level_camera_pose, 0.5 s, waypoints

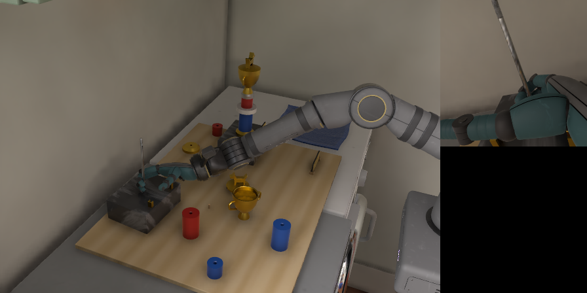R -135 618 811, -54 41 -74, -81 0 59, 66, tips 62 -9 91, 19 68 88, 4 70 93. Base. Camera 702, 2 52 86, 100 -4 0
R466655453446541426419500559066t500500500i500500500m500500500 B500500500

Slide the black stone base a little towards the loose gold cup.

R479655452446541426419500559056
